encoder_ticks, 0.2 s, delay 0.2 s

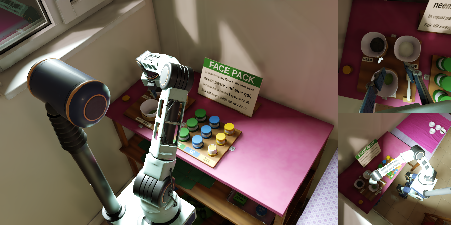R joints -8 42 50 92 -48 53 52, 491 381 96, 24 9 -97, 39 -92 1, 63. Torso joints 285. Base. Camera -275 -462 1146, 48 50 -72, 62 -77 -13
1954,2524,2614,3095,1497,2651,2637,63,285,0,0,2048

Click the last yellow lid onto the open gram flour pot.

1826,2608,2623,2959,1461,2692,2567,63,284,0,0,2048
